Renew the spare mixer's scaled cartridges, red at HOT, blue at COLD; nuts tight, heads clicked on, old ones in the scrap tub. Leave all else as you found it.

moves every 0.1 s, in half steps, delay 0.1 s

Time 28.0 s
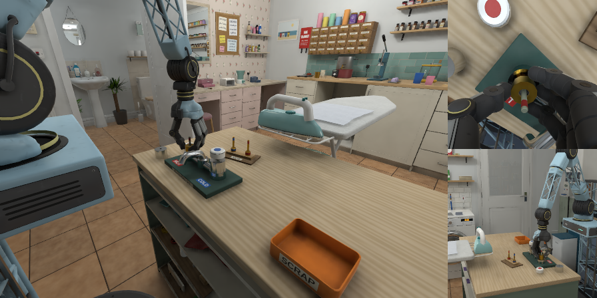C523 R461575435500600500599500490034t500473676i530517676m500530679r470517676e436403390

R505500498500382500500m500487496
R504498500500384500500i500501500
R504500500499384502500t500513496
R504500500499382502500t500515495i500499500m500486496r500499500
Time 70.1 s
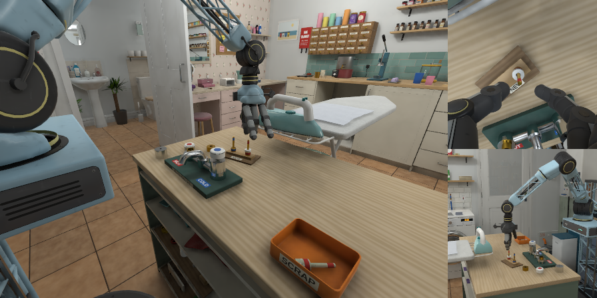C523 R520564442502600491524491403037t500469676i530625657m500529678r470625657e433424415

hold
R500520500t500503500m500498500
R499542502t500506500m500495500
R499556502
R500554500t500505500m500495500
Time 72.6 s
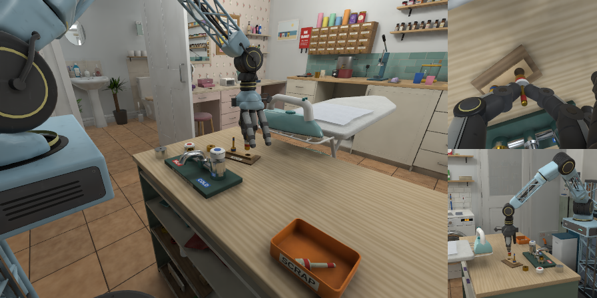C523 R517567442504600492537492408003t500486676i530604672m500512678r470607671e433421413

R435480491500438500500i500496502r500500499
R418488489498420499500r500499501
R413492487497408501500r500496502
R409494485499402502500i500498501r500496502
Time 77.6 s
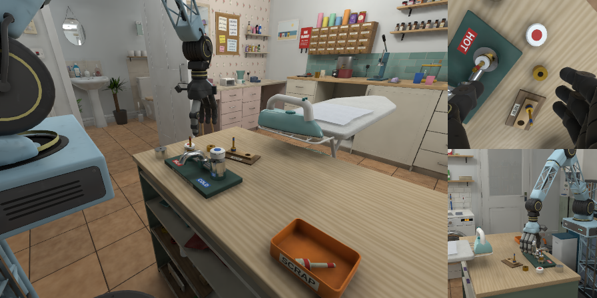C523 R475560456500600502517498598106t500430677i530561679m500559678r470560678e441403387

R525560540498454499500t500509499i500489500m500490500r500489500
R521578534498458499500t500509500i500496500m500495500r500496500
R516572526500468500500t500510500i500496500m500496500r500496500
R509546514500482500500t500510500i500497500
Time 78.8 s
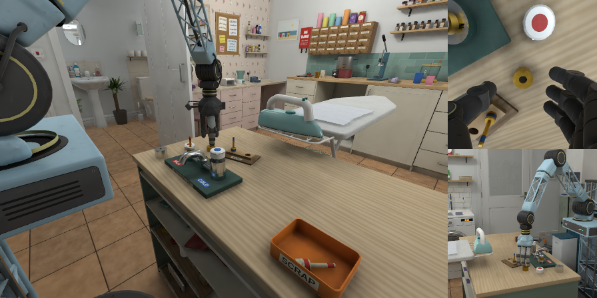C523 R480578464500600500485500599073t500449676i530547679m500546678r470546678e453416400

R498546499t500512500i500489500m500489500r500489500
R500540500t500512500i500489500m500489500r500488500
R500530500t500512500i500488500m500488500r500488500
R500516500t500512500i500494500m500494500r500494500
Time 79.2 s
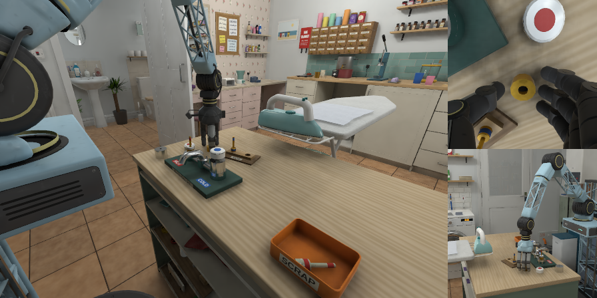C523 R480587464500600500485500599047t500462676i530533679m500533678r470533678e455422404

Rt500506500i500494500m500494500r500495500
Ri500498500m500499500r500499500
Rt500504498i500497499m500496499r500497499
Rt500508497i500496498m500494498r500496498
Rt500511496i500494498m500492498r500494498
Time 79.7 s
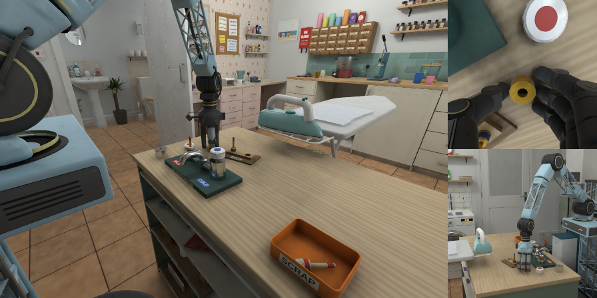C523 R480589464500600500485500599036t500470676i530526678m500529679r470526678e456423405

R500498500500498500500
R500482500501494498500t500510497m500490497
R499462497501484498500t500509498i500498500m500489497r500498500
R494442489500454500500m500488497r500498500
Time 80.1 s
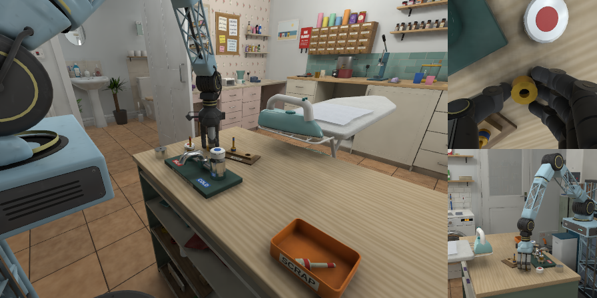C523 R480588464500600500483500599034t500473675i530521677m500530679r470522676e455422405

R488434480499422502500i500498500m500487497
R488436476500404500500
R484444474500398500500t500507498m500489497
R486450477500396500500t500506498i500501500e520470444
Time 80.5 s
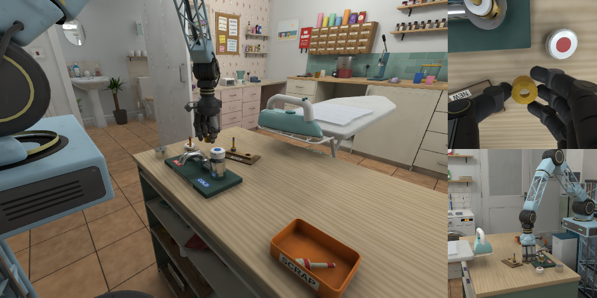C523 R478575461500600500438500579034t500473675i530519677m500531679r470520676e458414393

R488454476498396499500t500505499m500490497r500501500e522476446
R486456477500398500500t500504500m500490498r500501501e524480445
R486460475499400502500i500501501
R486462475499402502500t500504499m500489498r500501501
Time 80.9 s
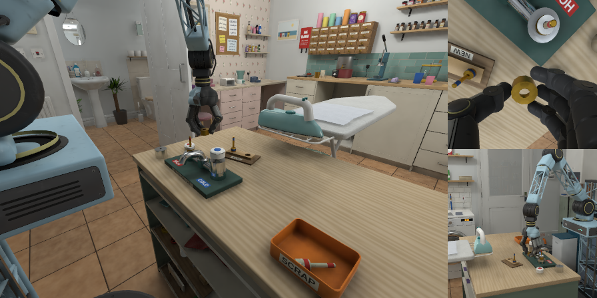C523 R475565456501600501401501514035t500472676i530520677m500530679r470520677e462408381

R483466472498402499500t500503499i500502501m500492498r500501500
R478474468500400500500t500502499i500502500m500493498r500502500
R475486460500400500500t500502499m500494498
R474494453500400500500
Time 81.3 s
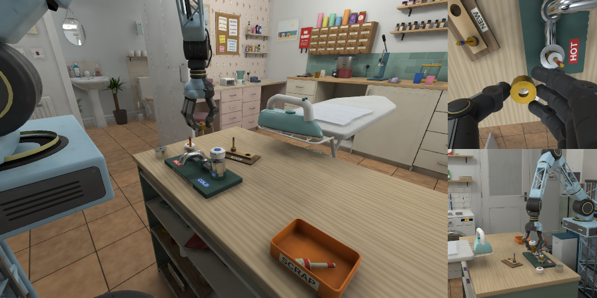C523 R470557449500600501423501437035t500470676i530522678m500529679r470522677e468404367

R467498448500398500500t500504499m500493498
R467502448499410502500t500508498i500498500m500492498r500499500
R470504451497428501500t500510497i500497499m500490497r500497499
R481504467498456499500
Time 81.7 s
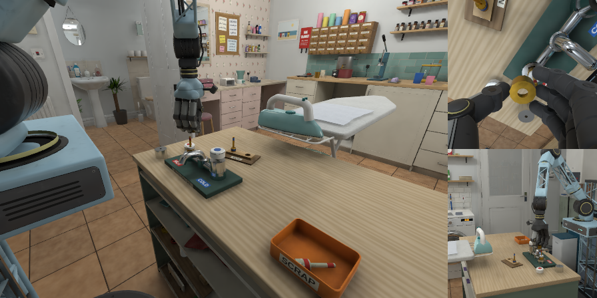C523 R464557438500600501481501402035t500471676i530522677m500529679r470523677e472403359

R491500486500482500500t500508498m500491498
Rt500507498
Rt500506499i500500501m500491498r500500501
R500500500t500505499i500501501r500501501
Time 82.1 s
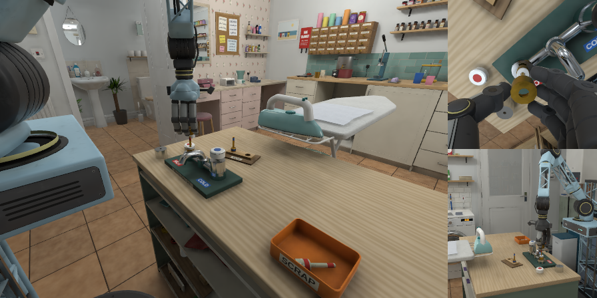C523 R462558435500600501495501400034t500472676i530520677m500530679r470520677e472403357

R500512500m500491498
R500530500t500503499i500501500m500492498r500501500e531524514
R499540502t500502499i500502500r500502500e539532520
R502542501m500493498e527528524
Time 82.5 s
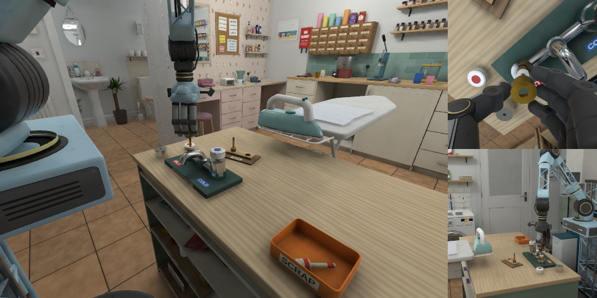C523 R462562435500600500494500400035t500471676i530521677m500530679r470521677e477407360

R500538500500500500500m500492498e513520527
R498534499t500506499i500499500m500492498r500499500e507516525
R500522500t500509498i500498500m500490498r500498500e504510517
Rt500510497i500497499m500490497r500497499e501504507
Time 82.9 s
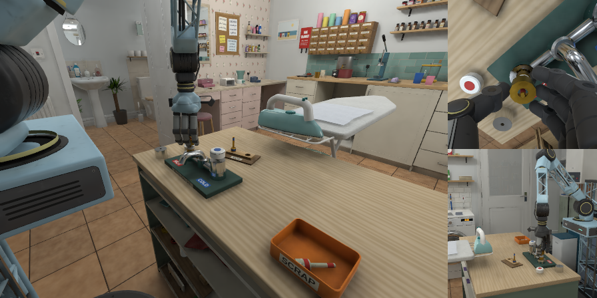C523 R462569435500600500494500400035t500470676i530522677m500529679r470523677e479410364

R500500500t500508498m500491498
Rt500506499i500499500r500499500
Rt500504499i500501501m500492498r500501501
R500502500t500503499i500502501r500502501
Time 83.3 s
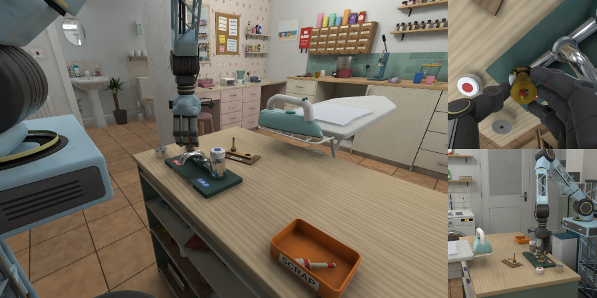C523 R462570435500600500494500400034t500472676i530520677m500530679r470520677e479410365

R500508500t500503499m500493498
R500514500t500502499i500502500r500502500
R500518500
R500516500500518500500
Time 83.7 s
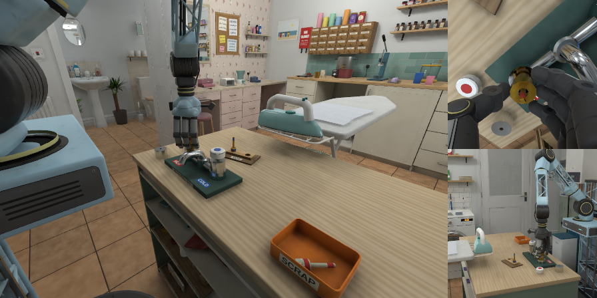C523 R462572435500600500494500400035t500471676i530522678m500529679r470522678e480411366

R500512500500544500500t500506499i500499500m500492498r500499500
R500506500500572500500t500509498i500498499m500491498r500498499
R500502500500592500500t500510497i500497499m500490497r500497499
R500502500500602500500t500508498m500491498
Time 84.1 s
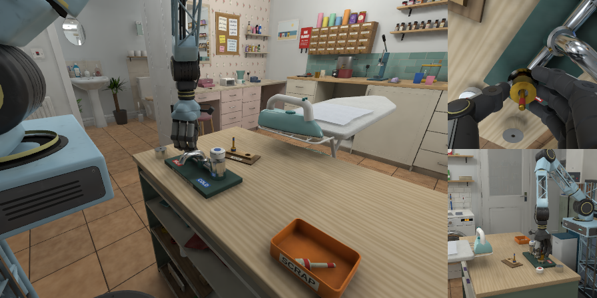C523 R462575435500600500465500406034t500471676i530522677m500529679r470522677e476411370

R498500499500604500500t500506498i500499500r500499500
R497500497500606500500t500505499i500501501m500492499r500501501
R499500497500608500500t500505499
R499500497500610500500t500505499
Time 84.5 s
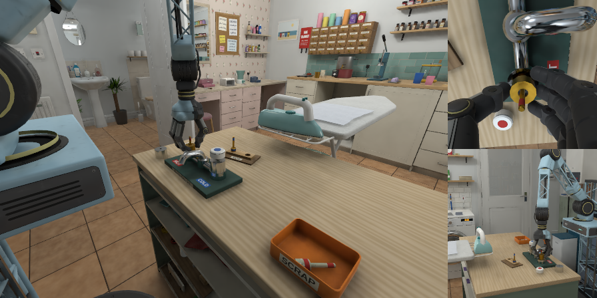C523 R462575435500600501406500466035t500471676i530521677m500529679r470521677e464406376

R501502498500612500500t500504499i500501500m500493498r500501500
R501502498497614501500i500501500m500494498r500501500
R502502501497616501500t500503499i500502500r500502500
R500500500500616500500i500501500r500501500
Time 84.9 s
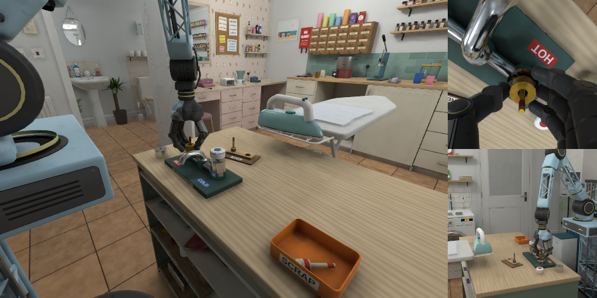C523 R462575435500600500407500536035t500470676i530522678m500529679r470522678e456404380

R498500499500616500500t500504499m500493499e445492525
R498500499500614500500t500506498i500499499m500492498r500499499
R500500500500614500500t500508498i500498499m500491498r500498499
R500500500500616500500t500509498
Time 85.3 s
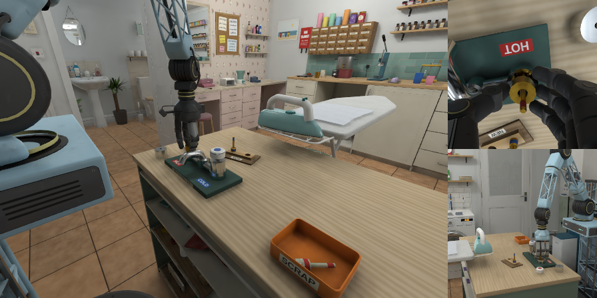C523 R462575435499600500466500594035t500470676i530522677m500528679r470523677e446403385

R500500500498616499500t500509498i500498500m500490498r500498500
R500500500498614499500
R500500500500614500500t500508498m500491498
R500500500500614500500t500507498i500501500m500492498r500501500
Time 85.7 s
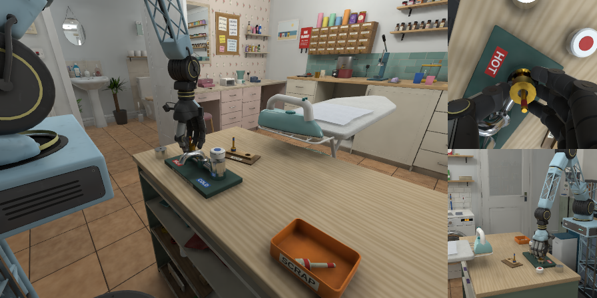C523 R462575435500600500558500582034t500471676i530520677m500529679r470520677e434403391

R500500500500616500500t500505499m500493498
R500500500500616500500t500504499i500502500r500502500
R500500500500614500500
R500500500498614499500r500501501
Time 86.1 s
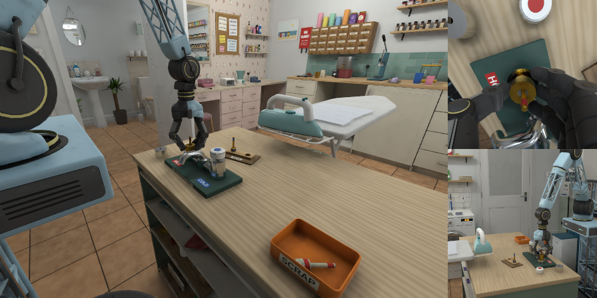C523 R462575435500600501599500510035t500470676i530521677m500529679r470522677e424404395

R500500500498612499500t500506498m500492498
R500500500500610500500t500507498i500499500r500499500
R501500498500606500500
R501500498500604500500
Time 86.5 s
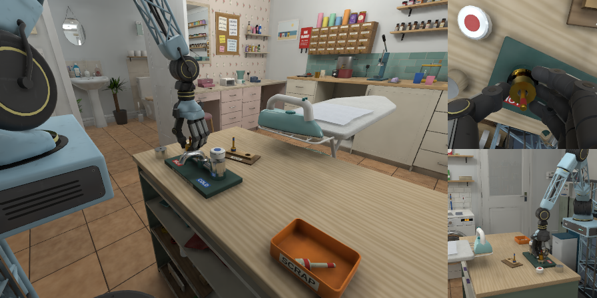C523 R462575435500600500581500442035t500470676i530522677m500529679r470522678e416406399

R500500500498604499500e442522526
R500500500498604499500
R500500500500604500500
R501500498501602498500
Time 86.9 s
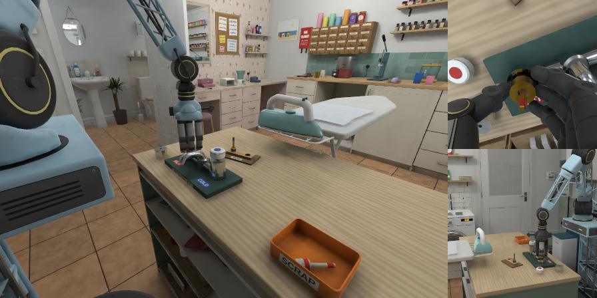C523 R462575435500600500518500402035t500470676i530521677m500528679r470522677e405410404

R501500498500594500500t500506499
R500500500500578500500e457526522
R501500498500556500500
R500500500500528500500t500505498i500501500m500493498r500501500
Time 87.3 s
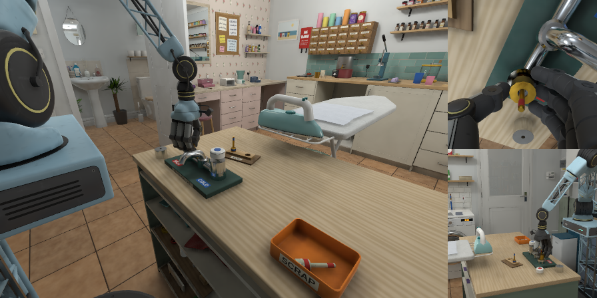C523 R462575435500600500452500412035t500470676i530521677m500529679r470522677e396415409

hold
Rt500504499i500501501
Rt500505499m500492498
R500500500500502500500t500503499m500496499
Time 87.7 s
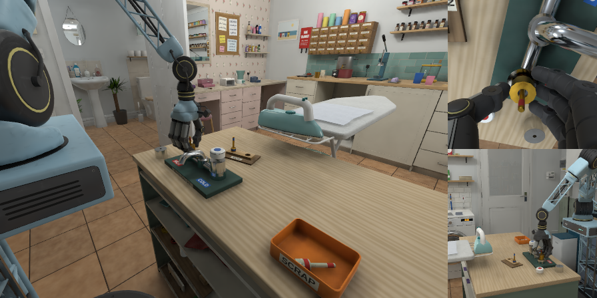C523 R462575435500600500441500419035t500470676i530522677m500529679r470522677e394416410

R500500500500508500500t500501500i500499499m500499500
R500498500500508500500t500499500i500500499m500501500
Ri500501499m500501500r500501500
R501500498500490500500t500499500i500502500m500501500r500502500
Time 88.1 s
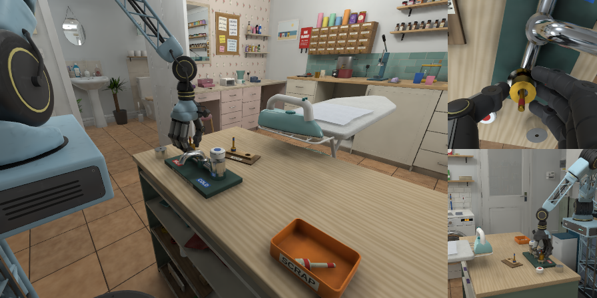C523 R462575435500600500438500421038t500469676i530522677m500530679r470523677e393416410

R501500498500464500500t500499500i500502500m500501500r500502500
R500500500500438500500t500495500i500505500m500504500r500505500
R500500500500416500500t500493499i500510500m500505499r500509500
R500500500500404500500t500495499i500509501m500503499
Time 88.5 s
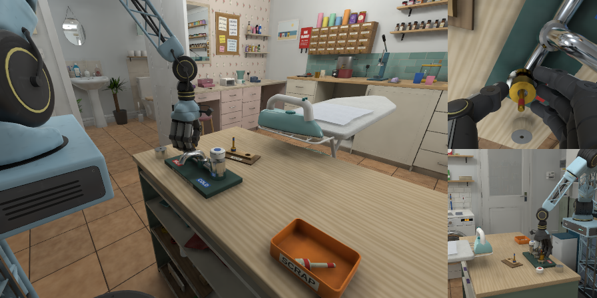C523 R462575435500600500475500403045t500465676i530527677m500533679r470528677e399413407

R501498498500400500500t500498499r500506500
R501498498500400500500i500503501r500503501
R501500498500398500500t500501500
R500500500502396501500
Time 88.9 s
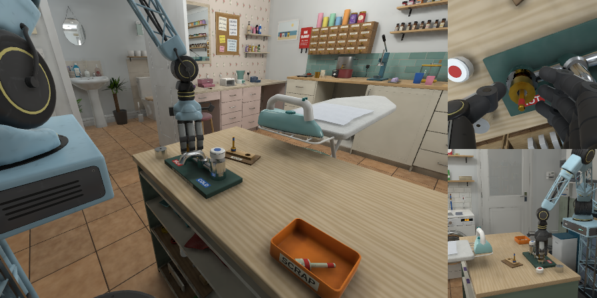C523 R462575435500600500547500412048t500463675i530533678m500535678r470534678e410408402

R498500499502396501500i500501500
R500498500500394500500e543486478
R501498498500390500500
R501500498500386500500
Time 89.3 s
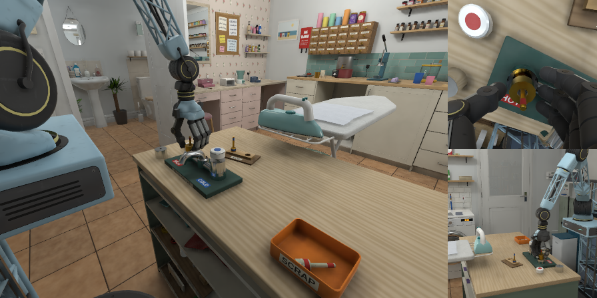C523 R462575435500600500596500472047t500464675i530534678m500535678r470534678e420405397

R501500498500386500500
R500500500500386500500
R500498500499386502500
R501498498499386502500
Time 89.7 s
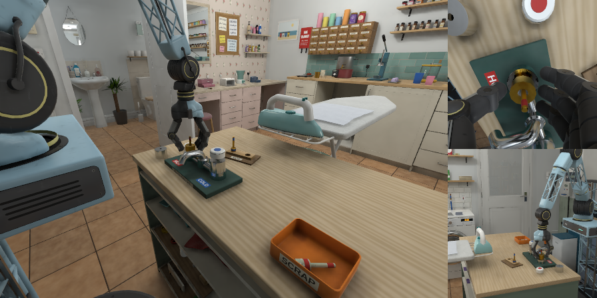C523 R462575435500600500585500553047t500464675i530534678m500535678r470534678e430403392

R500500500500386500500
R500500500502384501500
R501500498500384500500
R503500499500386500500e542500480
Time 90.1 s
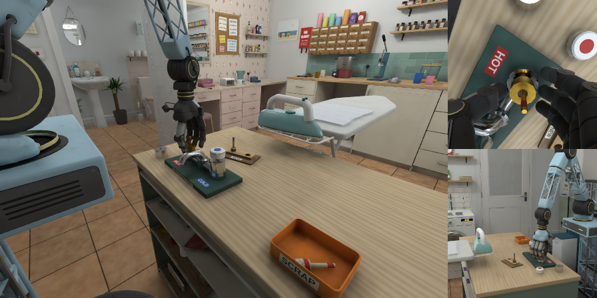C523 R462575435500600500526500597047t500464675i530534678m500535678r470534678e438402389

R500500500500386500500
R500500500499386502500
R501500498499386502500
R500500500500386500500
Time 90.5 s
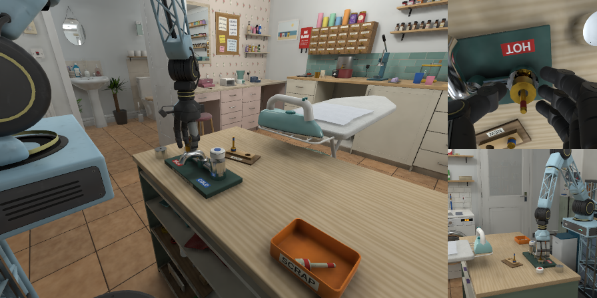C523 R462575435500600500436500577047t500464675i530534678m500535678r470534678e450403383

R499500502502386501500
R500500500500386500500
R502500501500386500500e545510479
R499500502500388500500
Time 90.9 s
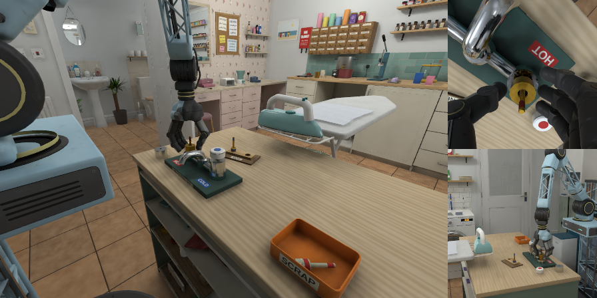C523 R462575435500600500400500503047t500464675i530534678m500535678r470534678e460405378

R500500500500390500500
R501500498502392501500
R500500500502392501500
R500500500500394500500
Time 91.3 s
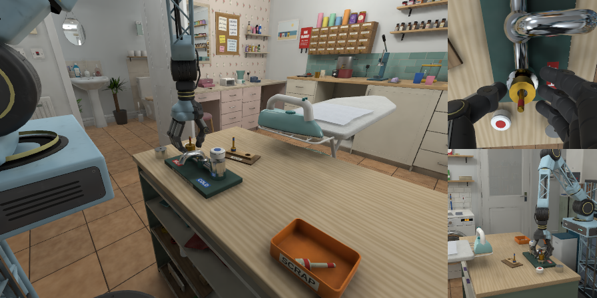C523 R462575435500600500422500437047t500464675i530534678m500535678r470534678e467407374

R499500502500398500500
R499500502500414500500
R500500500500436500500
R498500499500466500500
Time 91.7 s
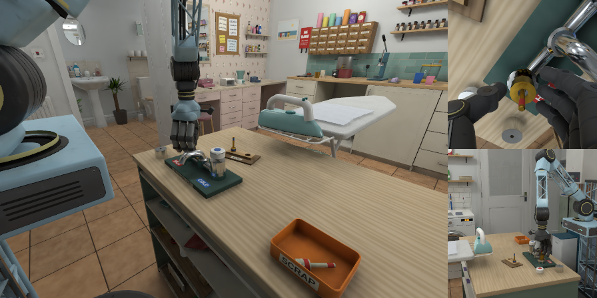C523 R462575435500600500485500401047t500464675i530534678m500535678r470534678e479412369

R500500500500488500500
R500500500
hold
Rt500501500i500498500m500498500r500497500
R500500500502496501500t500505500i500494500m500494500r500494500
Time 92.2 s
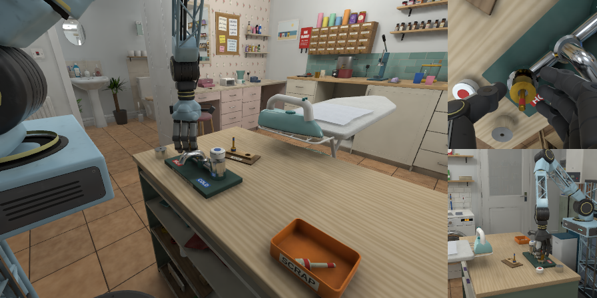C523 R462575435500600500490500400047t500464675i530534678m500535678r470534678e480413369

R500500500500492500500t500508500i500491500m500491500
R500500500500494500500t500510500i500495500m500495500r500494500
Rt500504500i500495500m500500499r500494500
Rt500506498i500497499m500494498r500496499
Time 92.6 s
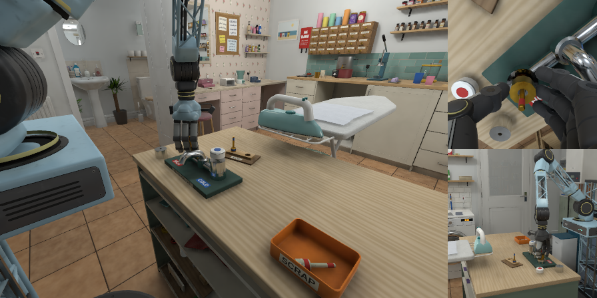C523 R462575435500600500494500400036t500470676i530527678m500530679r470527678e481413368

R500500500500506500500t500519493i500490497m500486496r500490497
R500500500500528500500t500531486i500484494m500479494r500485494
R499500497500554500500t500531486i500486495m500478494r500486495
R500498496499580502500t500530487i500490497m500476493r500490497
